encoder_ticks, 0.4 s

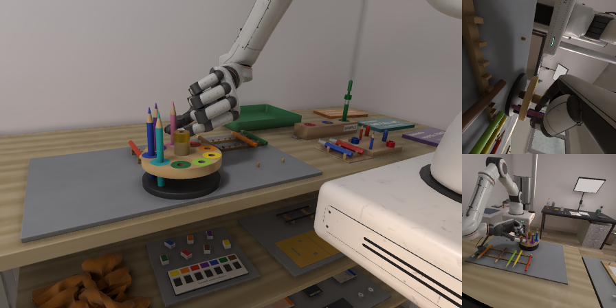R joints 0 51 87 -84 -131 5, 516 231 97, -5 93 -36, -100 -3 7, 5, tips 22 48 177, 22 85 178, 9 62 103, -14 58 89, -30 54 82. Torso joints 507. Base. Camera -51 464 273, 79 -50 -35, -52 -85 4
2044,2633,3039,1094,560,2101,5,22,48,177,22,85,178,9,62,103,-14,58,89,-30,54,82,507,0,0,2048

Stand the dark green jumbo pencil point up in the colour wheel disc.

2087,2597,3054,1102,554,2211,5,22,48,177,23,85,178,9,61,105,-14,58,93,-30,55,84,507,0,0,2048
